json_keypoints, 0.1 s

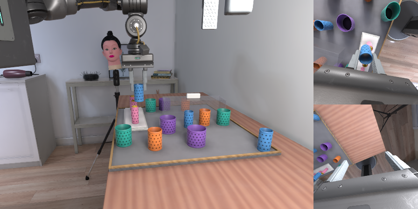R 574 -136 1134, 0 0 -100, 0 -100 0, 110. L 405 323 962, 1 0 -100, -98 -21 -1, 34. Camera 517 -375 1094, -6 96 -27, 100 6 -1
{"right": {"points": [573.7, -136.0, 1254.3, 573.5, -71.0, 1134.3, 573.6, -201.0, 1134.3]}, "left": {"points": [403.7, 323.3, 1082.4, 378.6, 317.4, 962.1, 431.7, 329.1, 962.7]}}

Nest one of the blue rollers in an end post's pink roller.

{"right": {"points": [573.8, -136.4, 1254.2, 573.8, -71.4, 1134.2, 573.7, -201.4, 1134.2]}, "left": {"points": [388.5, 324.9, 1071.2, 363.4, 319.2, 951.2, 413.5, 330.3, 951.2]}}
